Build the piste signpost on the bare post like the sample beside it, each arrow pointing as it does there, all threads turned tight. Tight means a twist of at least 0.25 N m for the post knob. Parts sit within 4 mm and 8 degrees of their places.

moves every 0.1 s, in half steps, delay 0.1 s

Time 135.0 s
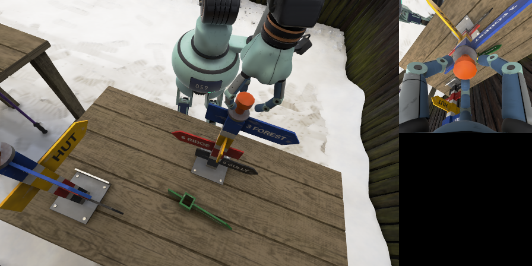C559 R537575319501600502509502400051t500467647i529516647m471517646e529485399

R500500500499394498500
R500500500499406498500
R500500500500424500500
R500500500500456500500
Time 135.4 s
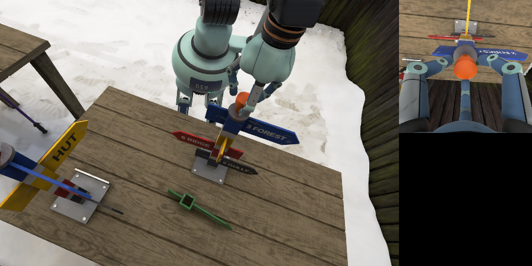C559 R537575319501600502577501436051t500467647i529516647m471517646e529485400

hold
hold
hold
Rt500505500i495498500m508495500
hold
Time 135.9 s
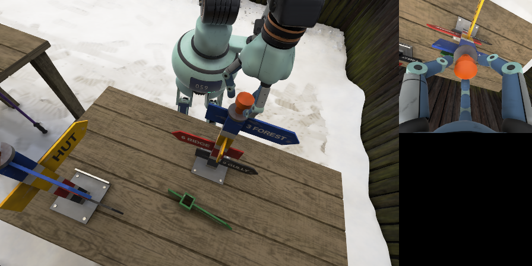C559 R537575319500600502588501452051t500467647i529516647m471517646e529485399

R500500500500502500500t500505500i495498500m504498500
R500500500500508500500t500505500i495497500m503499500
R500500500500534500500t500501500i499499500m501500500
R500500500500564500500t500512495i484491493m516490493
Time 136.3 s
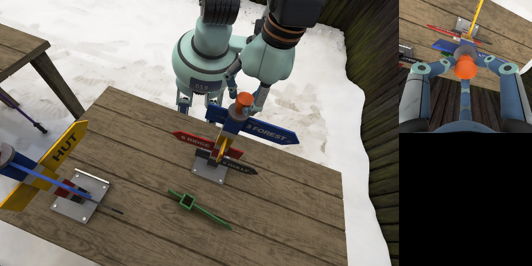C559 R537575319500600502587501450040t500472647i525514647m477513647e529485399

R500500500501588502500t500523489i471484483m529482483
R500500500501600502500t500527486i467483479m532480478
R500500500501608502500t500522489i472486483m527483482
R500498500500610500500t500524488i471485482m528482481
